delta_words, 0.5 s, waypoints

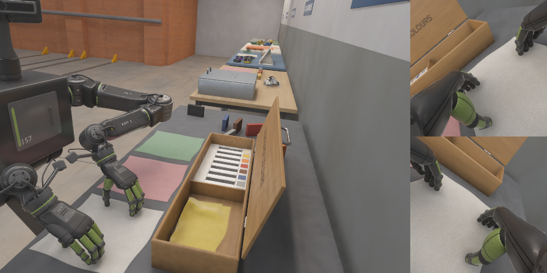R -262 542 527, 4 100 9, 98 -2 -21, 77, tips 14 1 124, 21 93 126, 4 93 125, -13 94 122, -28 95 107. L -214 541 686, -1 99 -10, -93 3 37, 78, tips 15 -1 124, 21 -93 126, 4 -94 125, -13 -94 122, -27 -92 108. Base. Camera 1357, 3 39 92, 100 -7 0

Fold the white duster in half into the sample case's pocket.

R left 1 down 4 away 1 tipaway 0 open 1t501499500i500500500m500501500r500500500l500500500 L down 5 open 1t501500501i500500500m500501500r500500500l499497499 B500500500
